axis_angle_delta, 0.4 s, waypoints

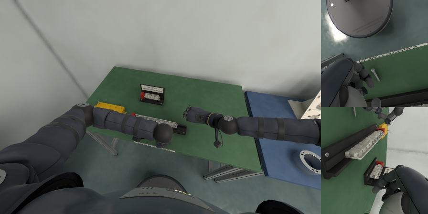R 499 -116 106, 76 6 -64, -7 100 0, 25, tips 15 19 124, 15 74 125, 7 44 74, -10 40 66, -22 39 59. L 384 52 56, 78 19 -60, 57 18 80, 10, tips 17 -29 106, 18 -65 107, 6 -43 74, -10 -40 66, -21 -39 60. Base. Head 7 54. Camera 123 8 651, 59 7 -81, 12 -99 0

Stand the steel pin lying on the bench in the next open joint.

right position: 0.0 0.0 0.0; thumb: 0.0 0.0 0.0; index: 0.0 0.1 0.0; middle: 0.0 0.0 -0.1; ring: 0.0 0.0 0.0; little: 0.0 0.0 0.0
left position: -0.5 0.1 -0.6; rotation: 0.55 0.09 -0.83 27.7; gripper: 1.1; thumb: 0.1 0.1 0.0; index: -0.1 0.0 0.0; middle: 0.0 0.0 0.0; ring: -0.1 0.0 0.0; little: 0.0 0.0 0.0
base: 0.0 0.0 0.0
